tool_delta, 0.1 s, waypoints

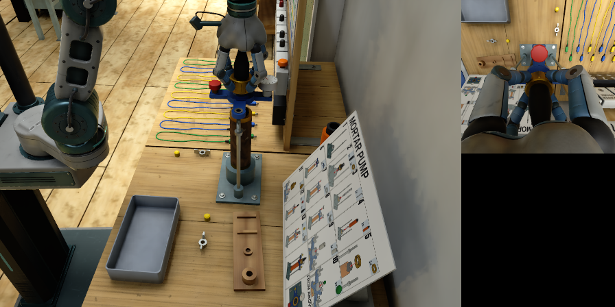R 18 468 778, 0 100 0, 77 0 64, 45, tips 0 -30 156, 33 0 157, 0 33 158, -31 0 157. Base. Camera 794, -1 67 74, 100 1 0

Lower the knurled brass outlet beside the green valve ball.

R500500481500500501486t500529484i454502470m501452468r543502472 B500500500
